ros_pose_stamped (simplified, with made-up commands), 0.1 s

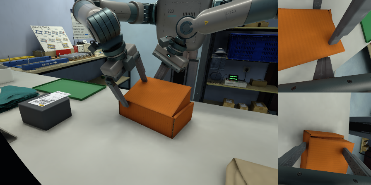R 593 -58 99, -51 12 -85, -83 21 52, 120. L 496 -16 91, -4 -43 -90, -25 -87 42, 0. Base. Camera 1093 171 311, -86 -36 -37, -40 92 2
right_pose: {position: {x: 0.5931, y: -0.0581, z: 0.0989}, orientation: {x: 0.591, y: -0.760, z: -0.212, w: 0.168}}
right_gripper: {position: 0.1198}
left_pose: {position: {x: 0.4959, y: -0.0163, z: 0.0914}, orientation: {x: 0.967, y: -0.129, z: 0.009, w: 0.219}}
left_gripper: {position: 0.0000}
base: {forward: 0.0000, left: 0.0000, turn_left: 0.000}

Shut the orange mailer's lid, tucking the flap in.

right_pose: {position: {x: 0.5878, y: -0.0569, z: 0.0882}, orientation: {x: 0.606, y: -0.778, z: -0.131, w: 0.103}}
right_gripper: {position: 0.1199}
left_pose: {position: {x: 0.4802, y: -0.0125, z: 0.0975}, orientation: {x: 0.966, y: -0.130, z: 0.022, w: 0.221}}
base: {forward: 0.0001, left: -0.0001, turn_left: 0.000}
